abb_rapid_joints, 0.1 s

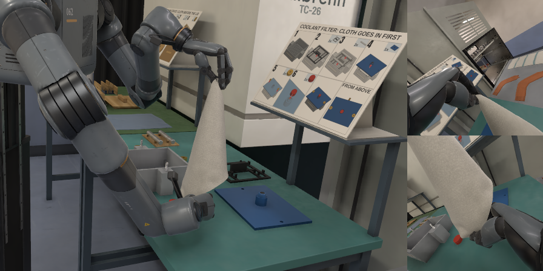R joints 48 47 -104 80 24 37 99, 439 -15 874, -51 75 -42, 83 56 -1, 0, tips 16 41 123, 24 49 125, 6 46 124, -13 48 121. L joints 27 24 -48 137 -13 -96 52, 490 26 1194, 43 -5 -90, -90 10 -43, 0, tips 14 -43 123, 24 -50 125, 6 -50 126, -13 -48 121. Torso joints 785. Base. Camera 558 -1060 1366, -9 96 -28, 99 12 10
T_ROB_R: MoveAbsJ [48.0,46.9,-104.0,80.1,23.9,37.1,99.3], vmax, fine, tool0;
T_ROB_R: g_MoveTo 0.0;
T_ROB_R: Set_thumb [15.6,40.7,123.1];
T_ROB_R: Set_index [23.7,49.4,124.6];
T_ROB_R: Set_middle [5.6,46.3,123.7];
T_ROB_R: Set_ring [-12.6,47.9,121.3];
T_ROB_L: MoveAbsJ [27.0,23.8,-47.6,136.8,-13.3,-95.8,51.8], vmax, fine, tool0;
T_ROB_L: g_MoveTo 0.0;
T_ROB_L: Set_thumb [13.9,-43.3,123.3];
T_ROB_L: Set_index [23.7,-49.9,124.8];
T_ROB_L: Set_middle [5.6,-50.2,125.6];
T_ROB_L: Set_ring [-12.6,-47.7,121.3];
Set_torso [785.2];
Set_base [0.0,0.0,0.0];

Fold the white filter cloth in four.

T_ROB_R: MoveAbsJ [49.2,45.0,-105.9,75.9,23.7,41.9,101.5], vmax, fine, tool0;
T_ROB_R: Set_thumb [17.6,32.7,122.1];
T_ROB_R: Set_index [24.7,63.4,125.6];
T_ROB_R: Set_middle [5.6,67.3,125.7];
T_ROB_R: Set_ring [-14.6,69.9,122.3];
T_ROB_L: MoveAbsJ [27.0,23.8,-47.6,136.7,-13.3,-95.9,51.8], vmax, fine, tool0;
T_ROB_L: g_MoveTo 0.5;
T_ROB_L: Set_thumb [22.5,-78.0,105.0];
T_ROB_L: Set_index [21.8,-27.4,113.8];
T_ROB_L: Set_middle [5.6,-37.3,118.4];
T_ROB_L: Set_ring [-12.2,-47.8,121.3];
Set_base [0.2,0.0,0.0];
